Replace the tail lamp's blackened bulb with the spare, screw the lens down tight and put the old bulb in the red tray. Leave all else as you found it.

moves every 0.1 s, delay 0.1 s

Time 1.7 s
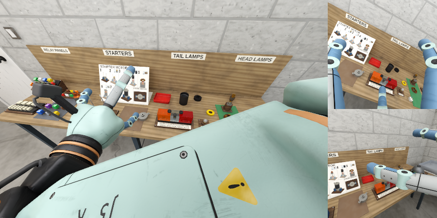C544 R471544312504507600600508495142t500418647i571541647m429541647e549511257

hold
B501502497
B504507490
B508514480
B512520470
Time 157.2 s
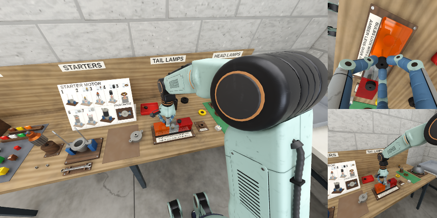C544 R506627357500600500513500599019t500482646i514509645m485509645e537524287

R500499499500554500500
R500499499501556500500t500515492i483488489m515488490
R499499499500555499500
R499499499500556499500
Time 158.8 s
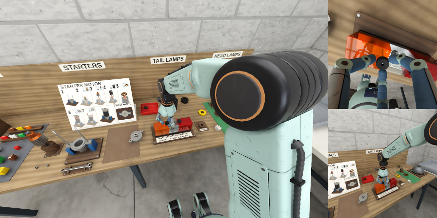C544 R506627357500600500597500525030t500477646i520512646m481512645e537524287

R500500500500445500500m498501501
R500500500500445501500t500499500
R500500500500444501500
R500500500500445500500
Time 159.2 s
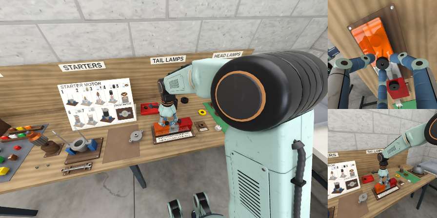C544 R506627357500600500546500589034t500475646i522513646m479513646e537524287

R500500500500446500500
R500500500499446500500
R500500500499446500500
R500500500500445500500
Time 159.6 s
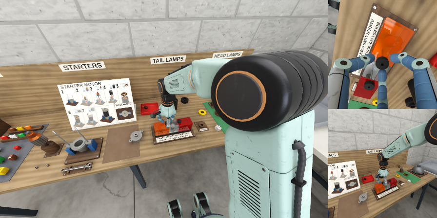C544 R506627357500600500476500597034t500475646i522513646m479513646e537524287

R500500500500445501500
R500500500500445501500
R500500500500445500500
R500500500500445500500
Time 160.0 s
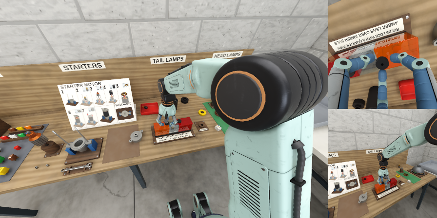C544 R506627357500600500408500539034t500475646i522513646m479513646e537524287

R500500500500445500500
R500500500500445500500
R500500500500444501500
R500500500500445501500
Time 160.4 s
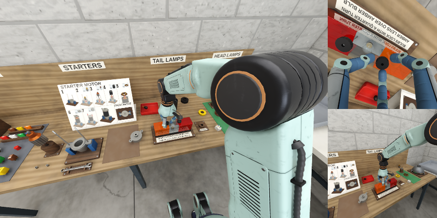C544 R506627357500600500409500457034t500475646i522513646m479513646e537524287

R500500500500446500500t500504500i497498500m504498500
R500500500500446500500
R500500500500448500500t500504500i497498500m504497500
R500500500500457500500t500504500i497498500m504497500
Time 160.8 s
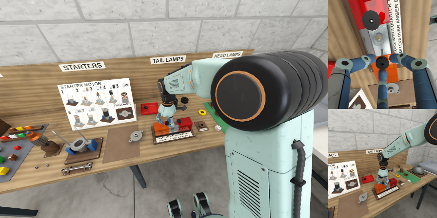C544 R506627357500600500470500405028t500478646i520512646m481511646e537524287

R500500500500469500500i497498500
R500500500500483500500t500501500i499499500
Rt500506497i492495496m509495495
Rt500510495i487492493m515492492
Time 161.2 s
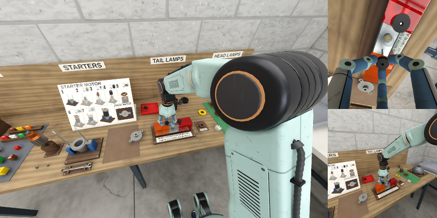C544 R506627357500600500509500400023t500481646i517510646m483509647e537524287

Rt500510495i487492493m515493492
R500499500500502500500
R501499500500512500500
R501499500500524500500
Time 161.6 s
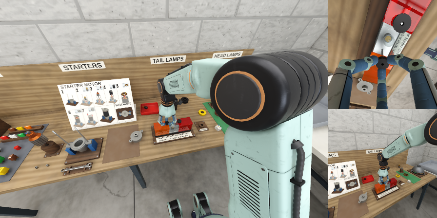C544 R506627357500600500505500400020t500482645i516509645m484508646e537524287

R501499500500538500500t500510496i487493493m514493492
R501500500500549500500t500511495i484492492m516491491
R501499500500555500500t500513494i482491490m518490489
R500499499500556499500t500514493i481491489m519490488
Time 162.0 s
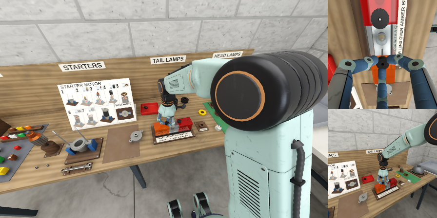C544 R506627357500600500448500415019t500483645i516509645m485508646e537524287

R500499499500556499500
R500499499500556500500
R500499499500555500500
R500499499500555500500
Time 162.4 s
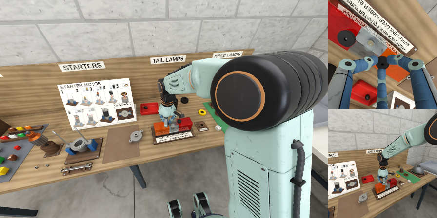C544 R506627357500600500402500483019t500483645i516509645m485507645e537524287

R500499499500555499500
R500499499500554499500
R499499499500555500500
R499499499500556500500
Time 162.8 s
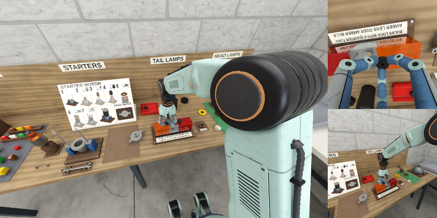C544 R506627357500600500420500561019t500483645i516509645m485507645e537524287

R499499499500555500500
R499499500500555500500
R499499500500556500500
R499499500500556500500
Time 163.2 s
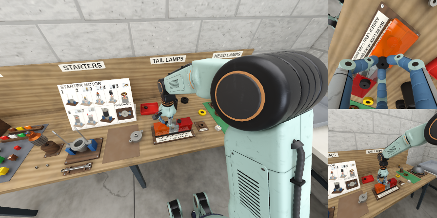C544 R506627357500600500491500600019t500483645i516509645m485507645e537524287

R499499500500555500500
R499499500501554499500
R499499500501556499500
R499499500500556500500
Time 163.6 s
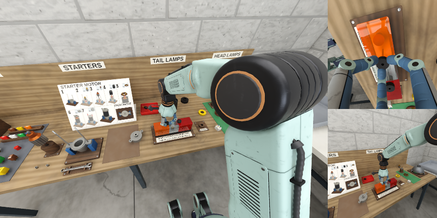C544 R506627356500600500568500573019t500483645i516509645m485507645e537524287

R499499501500555500500
R500499501500556500500
R500499501500554500500
R500499501500553499500t500510495i486492492m515493492
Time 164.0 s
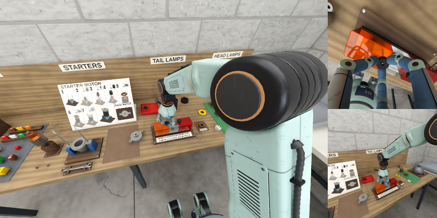C544 R506627356500600500600500500019t500483645i516509645m485508645e537524287

R500499500500544499500t500503499i495497498m505498498
R500499500500531500500t500499500i501501500m499501500
R500499500500506500500t500497500i502502500m497501500
R500500501500482500500t500496500i503502500m496502500
